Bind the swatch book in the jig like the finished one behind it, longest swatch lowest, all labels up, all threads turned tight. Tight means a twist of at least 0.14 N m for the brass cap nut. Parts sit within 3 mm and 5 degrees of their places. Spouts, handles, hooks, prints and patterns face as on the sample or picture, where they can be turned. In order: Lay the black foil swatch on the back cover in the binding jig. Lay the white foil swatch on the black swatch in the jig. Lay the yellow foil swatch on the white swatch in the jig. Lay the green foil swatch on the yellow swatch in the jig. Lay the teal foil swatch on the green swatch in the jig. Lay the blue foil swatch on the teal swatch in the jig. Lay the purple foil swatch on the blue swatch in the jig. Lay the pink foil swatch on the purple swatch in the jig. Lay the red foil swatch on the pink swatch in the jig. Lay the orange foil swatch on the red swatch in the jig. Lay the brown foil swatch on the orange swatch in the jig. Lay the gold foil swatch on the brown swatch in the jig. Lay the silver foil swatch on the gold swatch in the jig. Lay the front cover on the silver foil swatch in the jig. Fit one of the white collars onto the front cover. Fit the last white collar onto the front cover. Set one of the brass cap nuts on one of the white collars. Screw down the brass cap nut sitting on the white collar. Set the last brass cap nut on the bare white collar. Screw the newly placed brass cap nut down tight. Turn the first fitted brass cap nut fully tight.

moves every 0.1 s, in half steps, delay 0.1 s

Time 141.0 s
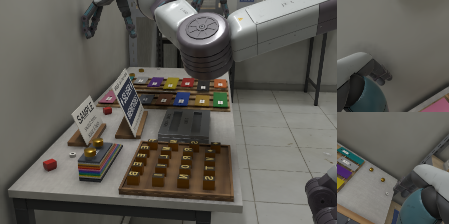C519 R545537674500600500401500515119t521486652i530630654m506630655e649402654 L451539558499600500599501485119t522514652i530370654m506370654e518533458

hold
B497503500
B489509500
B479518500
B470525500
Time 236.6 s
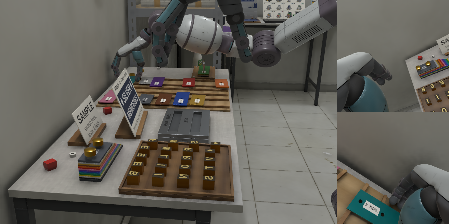C519 R459596623499600500401499512050t521523653i530593655m506593654e596565627 L513527409500600500600500505119t522514652i530370654m506370654e628484336

R500506500
hold
Rt500501500i500498500m500498500
Rt500505500i500495500m500495500
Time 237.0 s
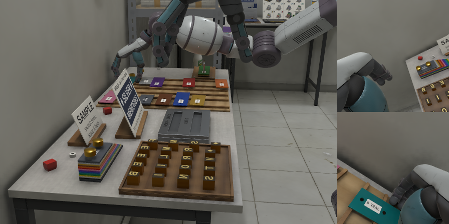C519 R459596623499600500401499512049t521523653i530593655m506593654e596565627 L513527409500600500600500505119t522514652i530370654m506370654e628484336

Rt500508500i500492500m500492500
Rt500511500i500490500m500490500
Rt501502500i500499500m500501500
Rt501503499m500501499
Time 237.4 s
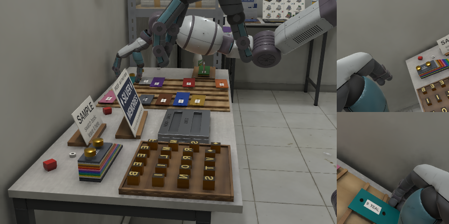C519 R459596623499600500401499512043t521524654i530588655m506588655e596565627 L513527409500600500600500505119t522514652i530370654m506370654e628484336

hold
R500506500
R500502500
hold
R500500500
R500488500
R500470502
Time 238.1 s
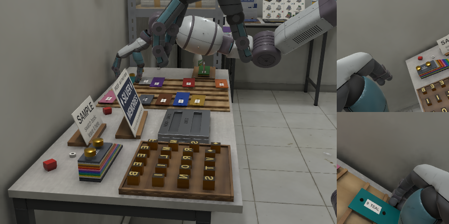C519 R459596623499600500401499512045t521524653i530590655m506590654e596565627 L513527409500600500600500505119t522514652i530370654m506370654e628484336

R502446501t500504500i500497500m500498500
R507428502
R523414511
R540412521
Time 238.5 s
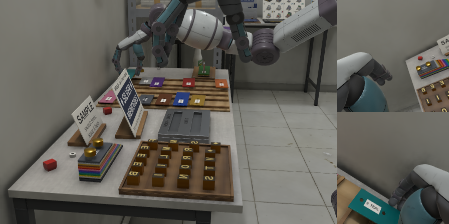C519 R460586623499600500401498512044t521525654i530589655m506590655e595563629 L513527409500600500600500505119t522514652i530370654m506370654e628484336

R561426532
R578444541500500498500t500505499i500497499m500498499
R589468546t500504499i500498499m500498499
R590482548t500501500i500498500m500499500e578498557
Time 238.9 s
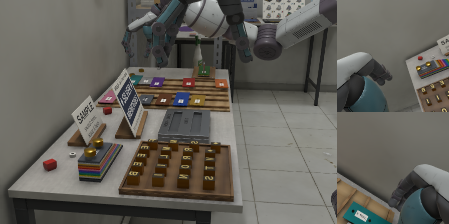C519 R471570630498600501401498512039t521528653i530587655m506588654e602560638 L513527409500600500600500505119t522514652i530370654m506370654e628484336

R561496532t500503500i500496500m500496500
hold
Rt500504500i500495500m500496500
Rt500503500i500496500m500496500
